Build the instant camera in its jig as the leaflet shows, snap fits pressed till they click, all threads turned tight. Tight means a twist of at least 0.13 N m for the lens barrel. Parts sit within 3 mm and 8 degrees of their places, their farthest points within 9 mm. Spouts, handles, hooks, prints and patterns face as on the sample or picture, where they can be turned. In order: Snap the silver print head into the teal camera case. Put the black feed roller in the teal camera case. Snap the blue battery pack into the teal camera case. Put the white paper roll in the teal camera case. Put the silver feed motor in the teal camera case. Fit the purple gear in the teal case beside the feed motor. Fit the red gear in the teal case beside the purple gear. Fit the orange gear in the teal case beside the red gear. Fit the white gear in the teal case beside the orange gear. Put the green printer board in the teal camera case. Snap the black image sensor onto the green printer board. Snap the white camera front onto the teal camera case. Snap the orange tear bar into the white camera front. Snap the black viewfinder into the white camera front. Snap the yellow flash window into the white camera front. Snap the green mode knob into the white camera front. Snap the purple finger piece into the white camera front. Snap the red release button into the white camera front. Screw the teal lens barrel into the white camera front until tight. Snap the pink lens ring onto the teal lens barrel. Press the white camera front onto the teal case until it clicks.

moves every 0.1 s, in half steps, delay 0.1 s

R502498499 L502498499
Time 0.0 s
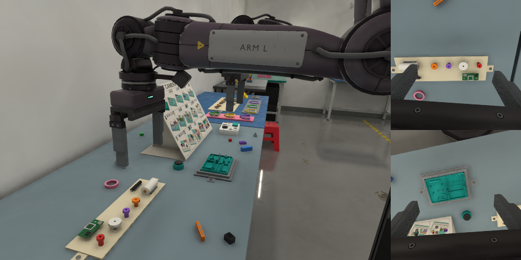C518 R534542428500600500460500408110e624501424 L477553360500600500460500408110e560502324

R500498500
R492494499504496505500
R476486498506488511500
R459476498508480517500
R444464494512472523500
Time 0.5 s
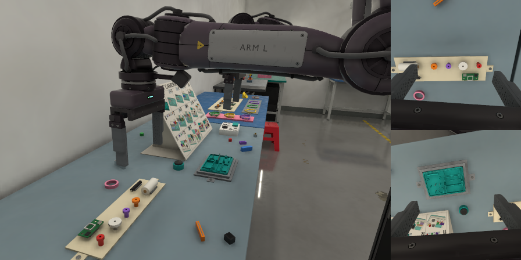C518 R529539427493600503468501405110e622501427 L477553360500600500460500408110e560502324

R433454487517466530500
R425446479519458533500
R422440468522450536500
R425434456523442538500
R434432444524436539500
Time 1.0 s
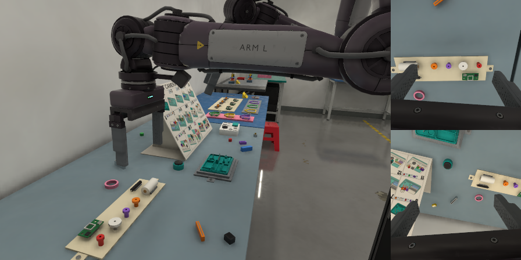C518 R510526422463592512503514401110e615501439 L477553360500600500460500408110e560502324

R447436432526432538500
R467446422528426534500
R488462420530422530500e458458581
R509478421528422524500e458450581
R527492425528426517500e460446570
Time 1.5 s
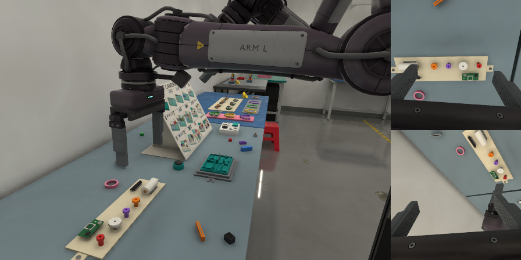C518 R500512400431572493559549436110e600489466 L477553360500600500460500408110e560502324

R540502433526430511500e460444560
R551514447525434504500e458442554
R560526463526438498500e457442549
R568536484526442495500e463436545
R573542508527446490500e469432543
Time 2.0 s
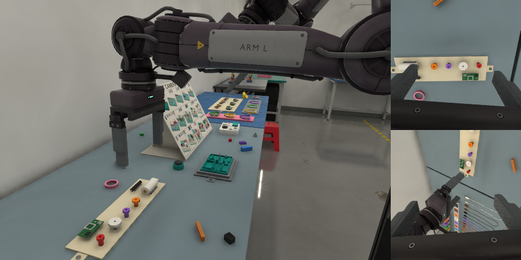C518 R514517389440575471579561494110e590473481 L477553360500600500460500408110e560502324

R579546529528452484500e473430537 L503498500
R579548549529458479500e476430535
R578546564529464476500e483432530
R575540574528470477500e489434526
R572532581527476475500e492438523
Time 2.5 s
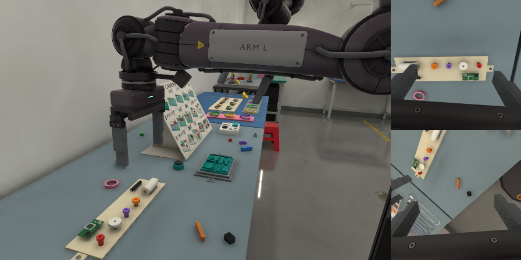C518 R533529401464590474582543536110e585458488 L477553360500600500460500408110e560502324

R569524583525480474500e496446518
R565516581524484475500e499448516
R559508576521490477500e502454513
R551504569519494481500e503458510
R546500558515494484500e503464508
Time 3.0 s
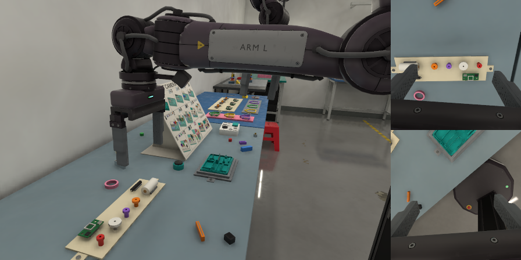C518 R550534423488599491582515555110e586443494 L477553360500600500460500408110e560502324

R539498549514496485500e502476506
R529498536510498487500e498482504
R519496523506498491500e498484501
R512498513504500495500
hold
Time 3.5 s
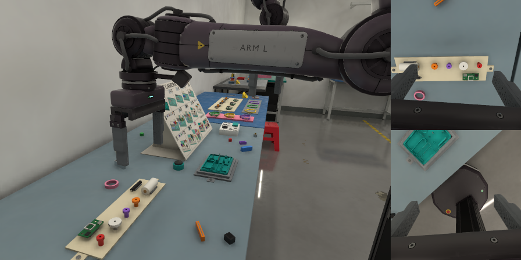C518 R558533434500600499581501558110e587436496 L477553360500600500460500408110e560502324

hold
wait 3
R502498496
R504496495
hold
hold
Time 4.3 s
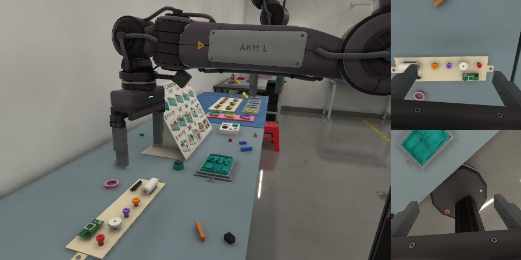C518 R559533434500600500581500558110e587436496 L477553360500600500460500408110e560502324

hold
L500498500
R502500499 L492496506501502504500
L480488517500504510500
L467480532502506516500
L453472545502508523500
L444464559503510528500
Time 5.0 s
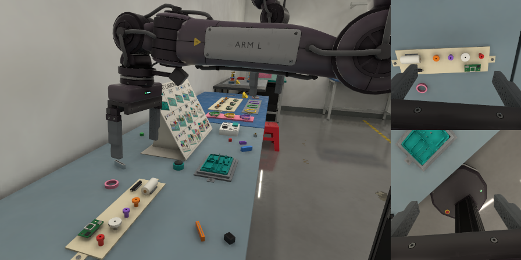C518 R559533434500600500581500558110e587436496 L473551365493600500457498410110e558502324

L439456572507514532500
L437448586507518537500e446486495
L441440598511520539500e436482490
L449436605514522539500e433478490
L461440611516526538500e431474491
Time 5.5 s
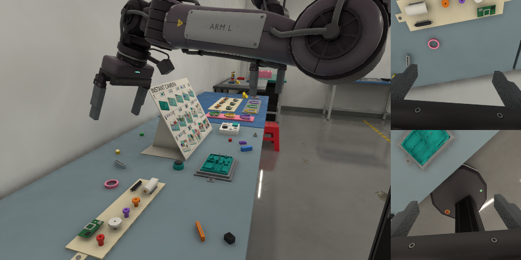C518 R559533434500600500581500558110e587436496 L456538387463592509447487416110e544499322

L475444613518530534500e430468490
L490454607517534530500e429462488
L505470594517536522500e428456484
L517488577515534514500e429452485
L524506557511528504500e432446488
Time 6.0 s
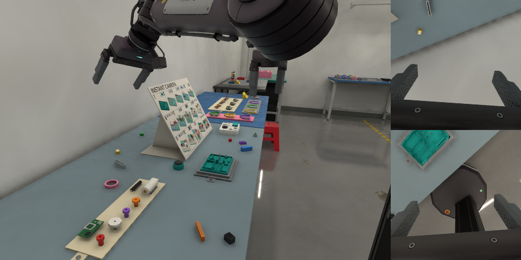C518 R559533434500600500581500558110e587436496 L450525418444574538428480433110e521486317

L527524530505524496500e436440490
L525538507500520487500e440438492
L526546495497518480500e442436503
L532548489493516473500e446432515
L529544471487512470500e451430521
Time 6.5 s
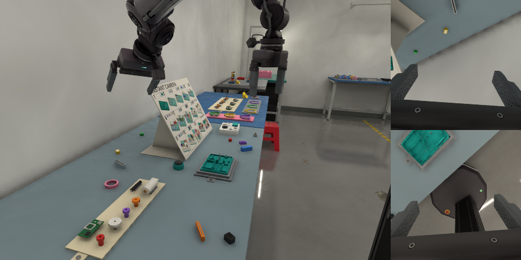C518 R559533434500600500581500558110e587436496 L457534424460578549415489449110e505469316

L517538450481504467500e458430524
L502530426477496465500e463430525
L489518408473488467500e468432521
L479506398471480471500e474434519
L474494395472474476500e479438518
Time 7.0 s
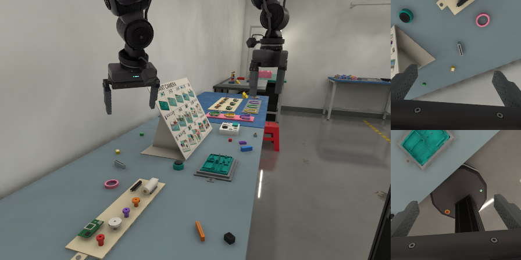C518 R559533434500600500581500558110e587436496 L458543406486594531416505446110e495451320

L471482397475472479500e485444514
L471474404475470483500e490452513
L474470415479472488500e491458512
L479470428483474490500e494464512
L484472442487478492500e494470515
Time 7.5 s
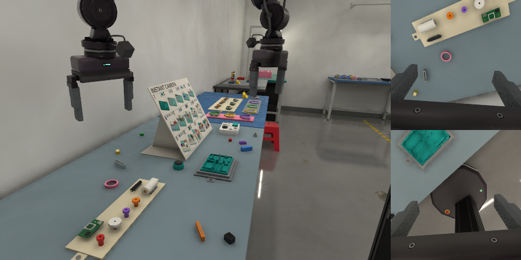C518 R559533434500600500581500558110e587436496 L450538380497600507435503424110e492437320

L490478460489484496500e496484515
L495486474493490498500e498492511
L500494487
hold
L503498498500500500500
